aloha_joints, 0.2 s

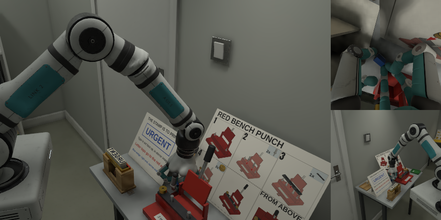R joints -5 42 100 3 45 103, 573 53 20, -13 2 -99, -18 -98 0, 23, tips 0 -46 147, 25 -8 108, 6 1 143, -6 0 142, -24 -8 107. Torso joints 642. Base. Camera 322 -639 687, 25 86 -44, 96 -27 2
[-0.084, 0.733, 1.744, 0.051, 0.787, 1.801, 0.14, 0.000, -0.046, 0.147, 0.025, -0.008, 0.108, 0.006, 0.001, 0.143, -0.006, 0.000, 0.142, -0.024, -0.008, 0.107, 0.642, 0.000, 0.000, 0.000]

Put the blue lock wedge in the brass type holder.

[-0.084, 0.733, 1.744, 0.051, 0.787, 1.800, 0.04, 0.000, -0.034, 0.147, 0.026, -0.008, 0.108, -0.003, -0.004, 0.137, 0.002, -0.004, 0.136, -0.024, -0.009, 0.107, 0.642, 0.000, 0.000, 0.000]
